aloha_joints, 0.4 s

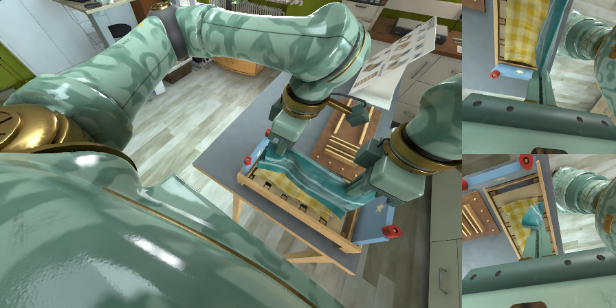R joints 94 28 -82 121 -126 120 142, 344 -79 235, -1 -1 -100, -100 0 1, 2. L joints 94 29 -82 122 136 -120 45, 345 83 237, 0 0 -100, -100 -2 0, 3. Torso joints 420. Base. Head 37 56. Camera 97 43 544, 44 34 -83, 60 -80 0
[1.644, 0.512, -1.424, 2.124, 2.375, -2.095, 0.782, 0.02, 1.640, 0.494, -1.428, 2.114, -2.199, 2.097, 2.478, 0.02, 0.420, 0.000, 0.000, 0.000, 0.649, 0.981]

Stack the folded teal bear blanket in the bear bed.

[1.531, 0.513, -1.436, 2.156, 2.254, -2.087, 0.800, 0.03, 1.563, 0.503, -1.476, 2.148, -2.267, 2.040, 2.517, 0.03, 0.419, 0.000, 0.000, 0.000, 0.649, 0.981]
